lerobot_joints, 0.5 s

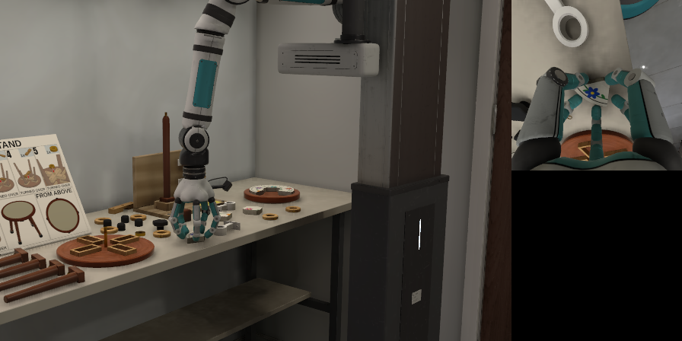R joints -62 77 93 0 10 -48, 279 406 774, 0 0 -100, -33 94 0, 52, tips 0 -34 147, 32 -10 147, 20 28 147, -20 27 146, -32 -11 147. Torso joints 912. Camera -1083 1571 1260, 69 -70 -17, -71 -70 1
{"j1.pos": -61.7, "j2.pos": 77.3, "j3.pos": 93.0, "j4.pos": -0.1, "j5.pos": 9.6, "j6.pos": -47.7, "grip.pos": 33, "thumb_x.pos": 0.0, "thumb_y.pos": -34.0, "thumb_z.pos": 146.7, "index_x.pos": 32.4, "index_y.pos": -10.2, "index_z.pos": 146.5, "middle_x.pos": 20.1, "middle_y.pos": 27.7, "middle_z.pos": 146.8, "ring_x.pos": -20.5, "ring_y.pos": 27.2, "ring_z.pos": 146.4, "little_x.pos": -32.2, "little_y.pos": -10.7, "little_z.pos": 146.9, "t1.pos": 912.4}

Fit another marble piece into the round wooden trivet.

{"j1.pos": -61.6, "j2.pos": 77.2, "j3.pos": 93.2, "j4.pos": -0.1, "j5.pos": 9.5, "j6.pos": -47.8, "grip.pos": 27, "thumb_x.pos": 0.0, "thumb_y.pos": -28.7, "thumb_z.pos": 146.7, "index_x.pos": 27.4, "index_y.pos": -9.2, "index_z.pos": 146.5, "middle_x.pos": 17.6, "middle_y.pos": 24.2, "middle_z.pos": 146.8, "ring_x.pos": -18.0, "ring_y.pos": 24.7, "ring_z.pos": 146.4, "little_x.pos": -26.9, "little_y.pos": -8.6, "little_z.pos": 147.0, "t1.pos": 912.3}
